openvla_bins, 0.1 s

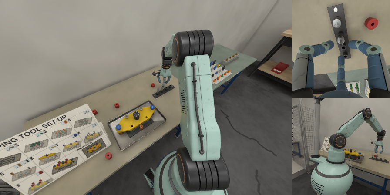R 139 -119 854, 0 64 77, 13 -77 63, 39, tips 0 -27 146, 24 13 146, -24 14 146. Base. Camera 694, 0 -64 -77

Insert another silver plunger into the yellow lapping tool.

128 133 134 128 127 129 53 128 129 128 127 128 128 129 127 128 128 128 128
